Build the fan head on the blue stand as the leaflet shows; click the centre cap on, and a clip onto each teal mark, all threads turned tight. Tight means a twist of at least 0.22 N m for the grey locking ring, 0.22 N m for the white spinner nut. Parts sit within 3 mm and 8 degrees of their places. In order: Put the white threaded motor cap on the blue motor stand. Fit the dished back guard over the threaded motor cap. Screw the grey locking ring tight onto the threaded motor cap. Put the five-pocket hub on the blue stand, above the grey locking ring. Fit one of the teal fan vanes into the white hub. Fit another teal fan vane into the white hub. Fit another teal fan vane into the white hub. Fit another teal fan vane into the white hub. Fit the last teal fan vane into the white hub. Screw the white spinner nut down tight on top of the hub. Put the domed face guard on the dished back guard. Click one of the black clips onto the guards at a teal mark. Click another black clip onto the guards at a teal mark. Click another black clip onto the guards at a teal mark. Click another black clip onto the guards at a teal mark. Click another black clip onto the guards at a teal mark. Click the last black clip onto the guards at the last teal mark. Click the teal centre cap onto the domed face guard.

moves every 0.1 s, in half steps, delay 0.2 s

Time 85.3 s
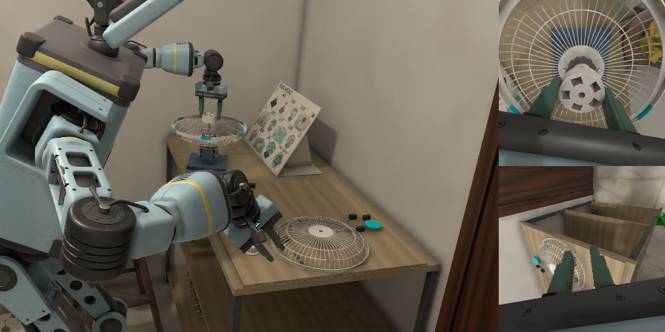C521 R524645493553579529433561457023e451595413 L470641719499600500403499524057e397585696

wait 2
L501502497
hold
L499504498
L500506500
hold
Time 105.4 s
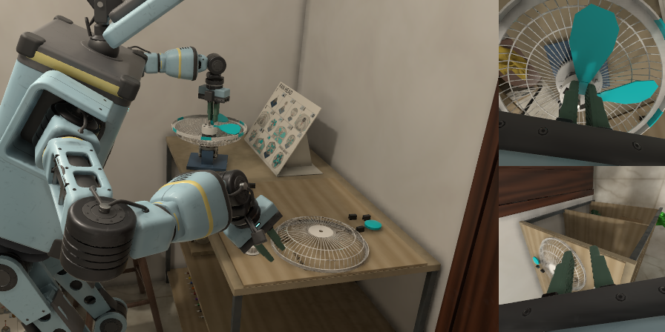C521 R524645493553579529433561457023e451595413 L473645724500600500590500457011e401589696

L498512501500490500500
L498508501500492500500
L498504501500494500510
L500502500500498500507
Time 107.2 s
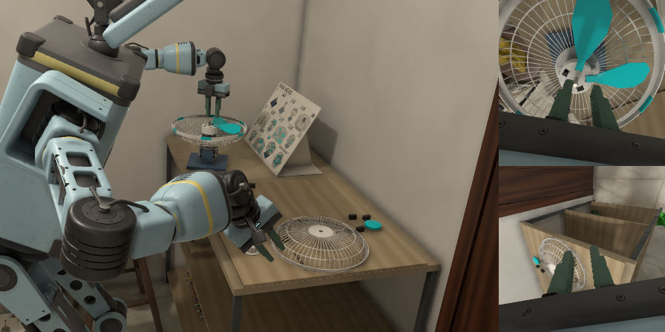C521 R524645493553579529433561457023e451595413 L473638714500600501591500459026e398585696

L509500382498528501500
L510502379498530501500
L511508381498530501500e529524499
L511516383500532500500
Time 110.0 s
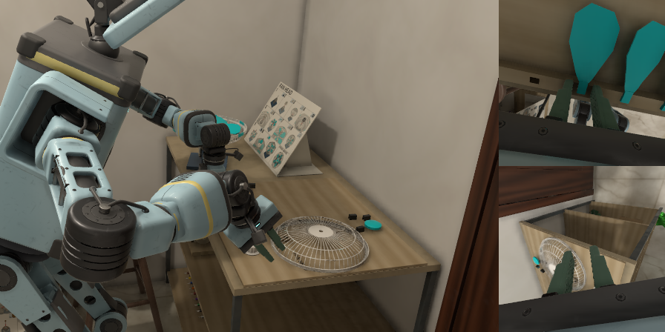C521 R523645493553579529433561457023e451595413 L481679621500600500529500404026e430625678

hold
hold
hold
hold
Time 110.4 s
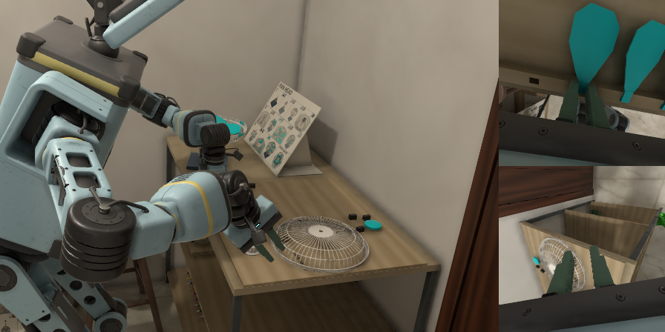C521 R523645493553579529433561457023e451595413 L481679620500600500529500404011e430625679

hold
L500498500
L500490500
L500476500
L500466500
L500460500
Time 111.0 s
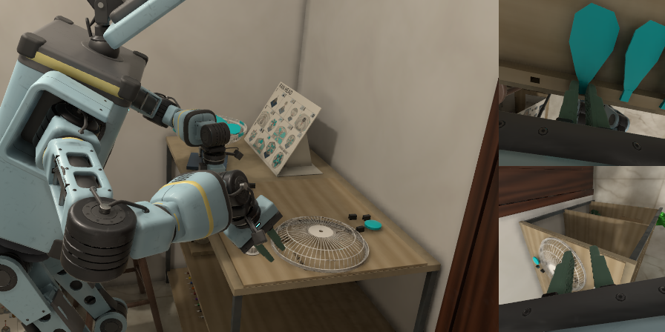C521 R524645493553579529433561457023e451595413 L481677621500600500529500404011e430624679

L500454500
L500452506500504500500
L497454518500510500500
L496448541500520500500
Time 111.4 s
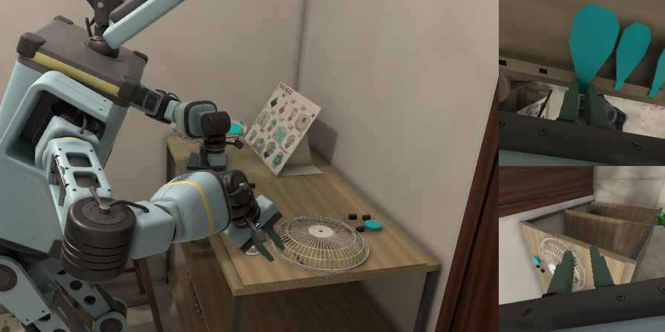C521 R524645493553579529433561457023e451595413 L481667621500600500527500404011e431621680

L494442567500530500500
L492440587500542500500
L489442598501550502500
L490442602501554502500
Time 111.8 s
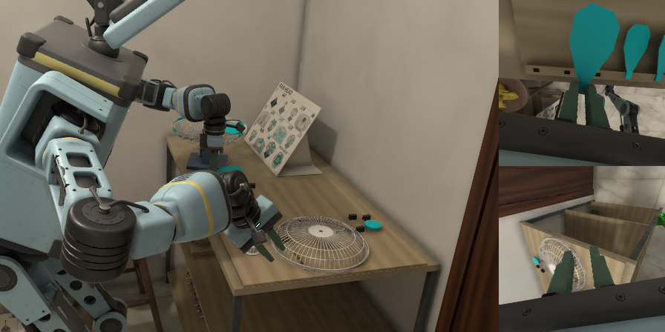C521 R524645493553579529433561457023e451595413 L479655634501600500505500400011e424610688

L490442602500558500500
L491446604500560500500
L492452606500562500500
L490462608500562500500
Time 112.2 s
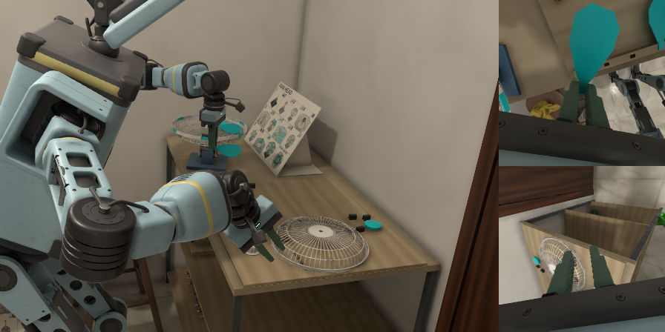C521 R524645493553579529433561457023e451595413 L477642657501600500463500407011e410596695

L490472608501560502500
L489482611500558500500
L488490615500558500500
L489496617502554499500
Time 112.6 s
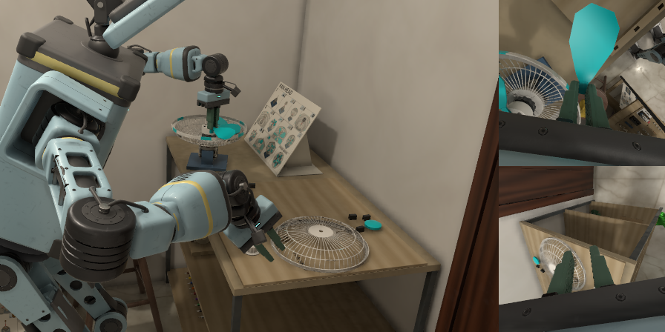C521 R524645493553579529433561457023e451595413 L475636681500600499426499433011e399586696

L490500614502550499500
L492504601502540499500
L492508582502530499500
L496518554502518499500
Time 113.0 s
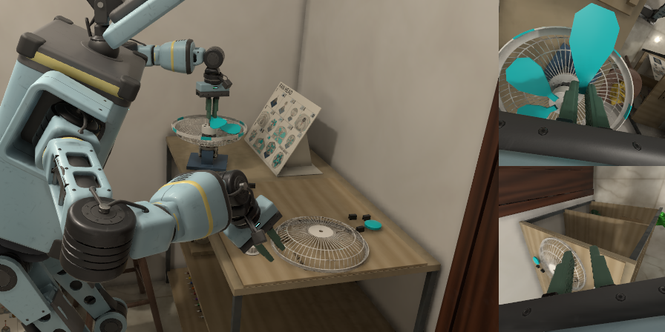C521 R524645493553579529433561457023e451595413 L472635705500600499407500463011e396583696

L498528528502510499500
L499532511
L501530502
L500518500
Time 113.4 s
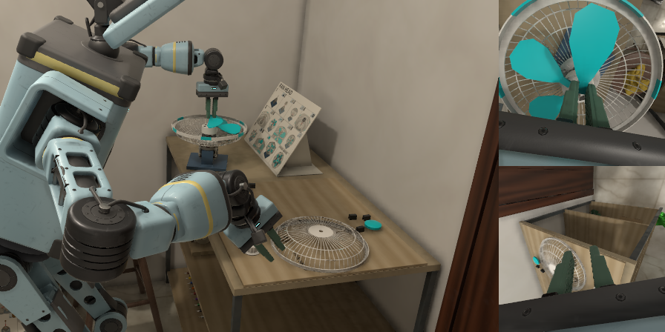C521 R524645493553579529433561457023e451595413 L472641713500600500404500472011e396584696

hold
hold
hold
L499500498500510500500
L497502499501516502500
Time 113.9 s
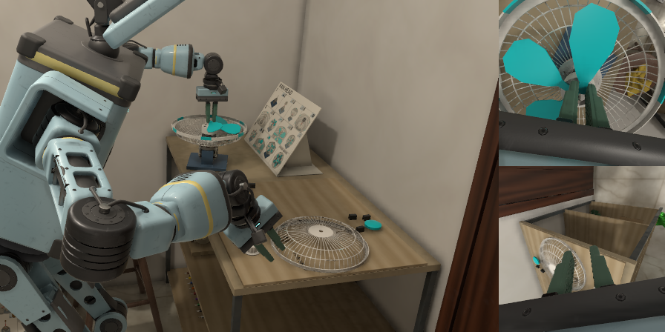C521 R524645493553579529433561457023e451595413 L472643713500600500404500472011e396584696

L497504499501512502500
L500506500
L500508500
L500510500
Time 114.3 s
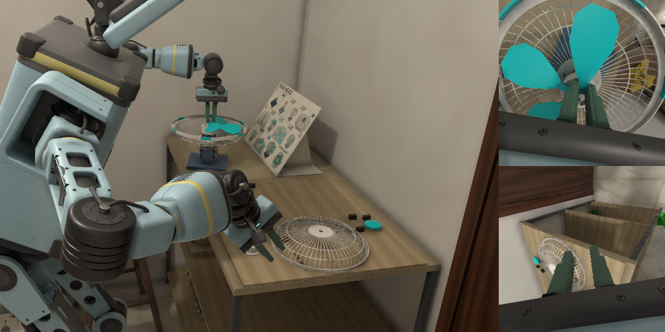C521 R524645493553579529433561457023e451595413 L471644713499600500402500480011e396584696

hold
L500502500
hold
hold
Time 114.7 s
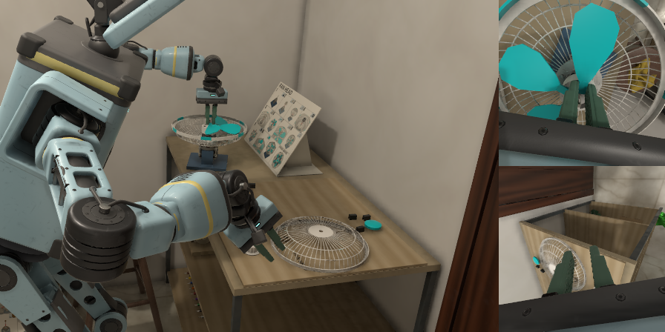C521 R524645493553579529433561457023e451595413 L471645713499600500402500480011e396585696

L502508499500496500500
L502516499500492500500
L502518499500490500500
L502514499498490501510
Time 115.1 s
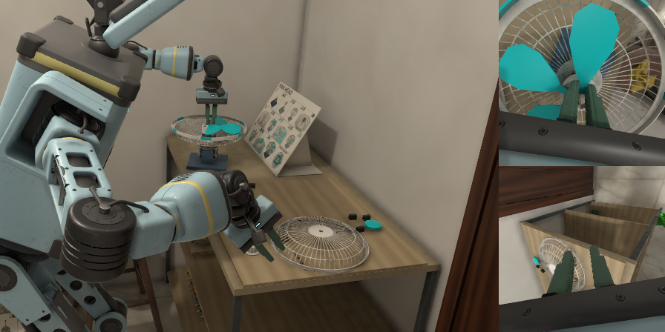C521 R524645493553579529433561457023e451595413 L471646713499600500402499478011e397585696

L502506499498494501507
L502502499
hold
hold
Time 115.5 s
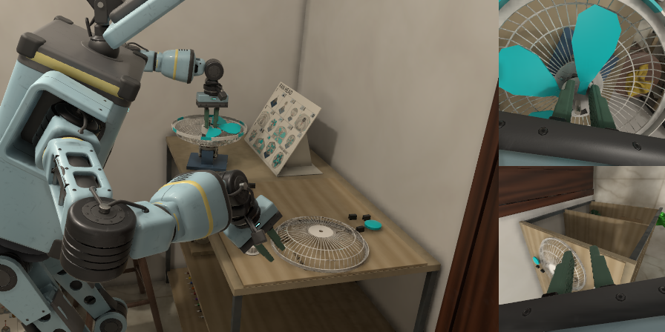C521 R524645493553579529433561457023e451595413 L472648713499600500404499473018e397586696

hold
L500480500
L499458498500498500508
L501452483502492499500
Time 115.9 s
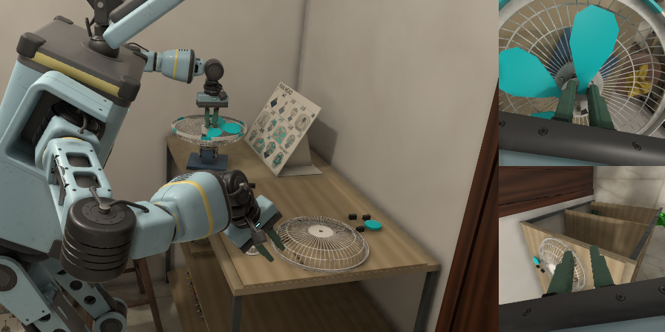C521 R524645493553579529433561457023e451595413 L472647713499600500404499473018e397586696

L505460463502486499500
L509474434500478500500
L511484408500470500500
L514494391500462500500
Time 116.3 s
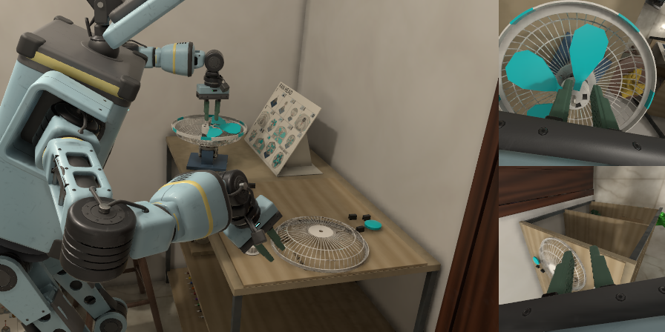C521 R524645493553579529433561457023e451595413 L473638705500600500407500463026e396584696

L516500384498456501500
L514506380498452501500e534522500
L514510380500450500500e541526497
L514518380499446498500e552540492
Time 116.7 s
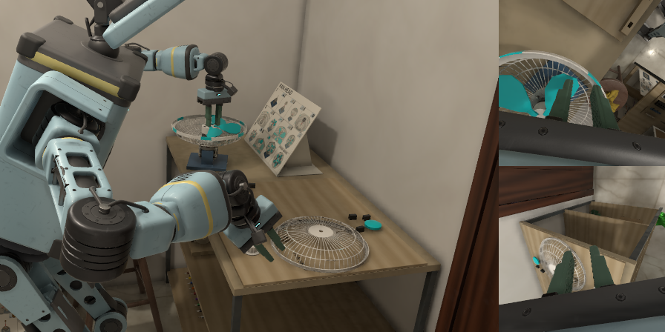C521 R524645493553579529433561457023e451595413 L476638680499600500424500435026e401588696

L516530384498444501500e561552487
L514536386498444501500e569556480
L514540386500444500500e570558476
L514542386500446500500
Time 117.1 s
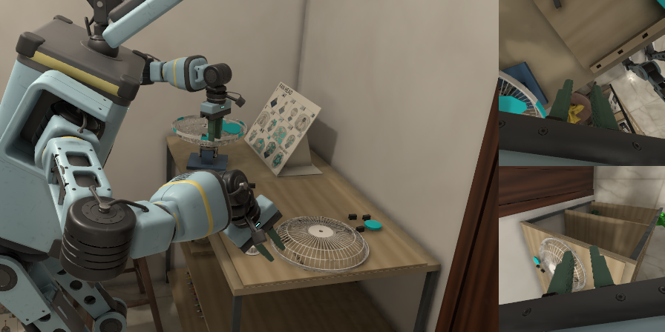C521 R524645493553579529433561457023e451595413 L479644654500600500456500410026e414598694

L515544388499446498500
L512546387499448498500
L513544389500450500500e576560442
L514546393500456500500e574542443
